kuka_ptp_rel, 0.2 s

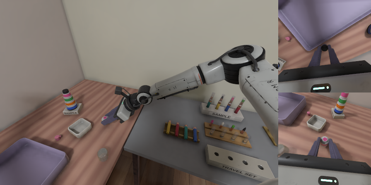R joints 104 37 -128 97 -81 12 -2, 585 -65 44, 44 60 -67, 81 -58 1, 35. L joints 111 39 -124 63 -66 80 40, 580 353 93, 0 1 -100, -39 92 0, 27. Torso joints 295. Base. Camera 150 -38 482, 74 -36 -56, -43 -90 0

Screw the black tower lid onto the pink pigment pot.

R: PTP_REL {A1 -6.35, A2 2.58, A3 10.35, A4 -3.03, A5 10.18, A6 9.73, A7 -18.67}
R: GRIP(25.1)
L: PTP_REL {A1 0.55, A2 -2.83, A3 0.20, A4 3.92, A5 0.05, A6 -1.36, A7 14.66}
L: GRIP(17.9)
SET_torso({t1 1.2})
